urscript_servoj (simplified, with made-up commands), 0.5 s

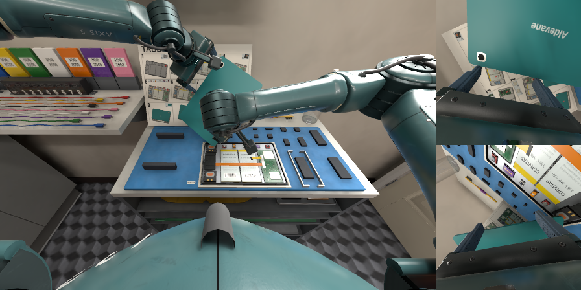R joints 99 17 -96 115 -128 106 49, 478 -59 108, 71 -27 -65, -40 61 -69, 110. L joints 124 25 -115 95 -103 47 -55, 609 47 210, 72 -25 -65, -41 61 -68, 110. Torso joints 259. Base. Head 0 46. Camera 110 0 388, 70 0 -72, 0 -100 0
right: servoj([1.7206, 0.2956, -1.6774, 2.0091, -2.2346, 1.8564, 0.8634])
right: rq_move(0)
left: servoj([2.1666, 0.4427, -2.0143, 1.6499, -1.7916, 0.8178, -0.9598])
left: rq_move(1)
set_torso([0.259])
set_base([0.000, 0.000, 0.0000])
set_head([0.0001, 0.7987])

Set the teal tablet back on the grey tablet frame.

right: servoj([1.8197, 0.2411, -1.6578, 2.0250, -1.7715, 1.8031, 1.3743])
left: servoj([2.0803, 0.2455, -1.9044, 1.4327, -1.3772, 1.0092, -1.6029])
set_torso([0.260])
set_base([0.000, 0.000, 0.0003])
